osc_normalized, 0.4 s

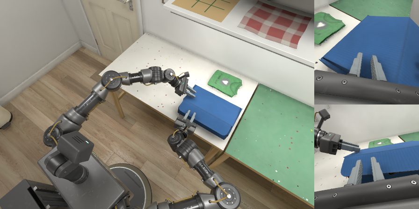R 639 -138 174, 96 23 -17, 23 -97 0, 22. L 770 -62 155, 37 -74 -57, -89 -45 0, 22. Base. Camera 172 -312 1060, 37 35 -86, 67 -75 -1

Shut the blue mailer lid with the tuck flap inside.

[0.006, 0.045, 0.001, 0.000, 0.000, 0.000, 0.59, 0.000, 0.000, 0.000, 0.000, 0.000, 0.000, 0.59, 0.000, 0.000, 0.000]
